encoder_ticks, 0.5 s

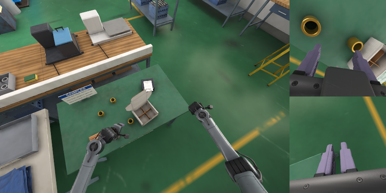R joints 16 31 -29 72 -10 -77 -73, 510 -440 895, 14 -52 -84, -97 -26 0, 16. L joints -18 11 -9 109 -30 -68 109, 369 181 913, 30 -11 -95, 87 -38 32, 70. Torso joints 631. Base. Head 0 63. Camera 223 0 1745, 45 0 -89, 0 -100 0
2231,2399,1720,2864,1935,1174,1221,16,1849,2178,1949,3290,1711,1271,3289,70,631,0,0,2048,2048,2765

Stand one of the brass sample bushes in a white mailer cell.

2231,2399,1720,2864,1935,1174,1221,16,1884,2099,2032,3234,1653,1044,3275,70,631,0,0,2048,2047,2765
